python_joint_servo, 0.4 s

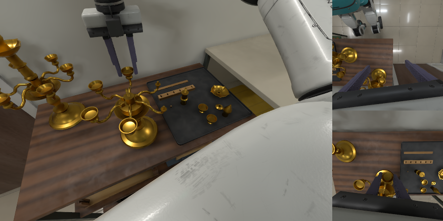R joints 115 24 -103 77 -67 92 68, 519 -131 215, -1 0 -100, -30 -96 0, 40. L joints 143 40 -123 87 -52 98 -142, 450 260 324, 0 0 -100, 0 100 0, 128. Torso joints 273. Base. Head -32 52. Camera 134 -40 476, 53 -33 -78, -53 -85 0
right.servo_j([2.000, 0.425, -1.805, 1.346, -1.175, 1.612, 1.183])
right.gripper.move(0.040)
left.servo_j([2.502, 0.703, -2.150, 1.524, -0.912, 1.706, -2.480])
left.gripper.move(0.128)
torso.move(0.273)
base.move(0.000, 0.000, 0.000)
head.move(-0.558, 0.900)

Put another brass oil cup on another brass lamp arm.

right.servo_j([1.998, 0.426, -1.805, 1.347, -1.176, 1.609, 1.184])
right.gripper.move(0.053)
head.move(-0.557, 0.900)
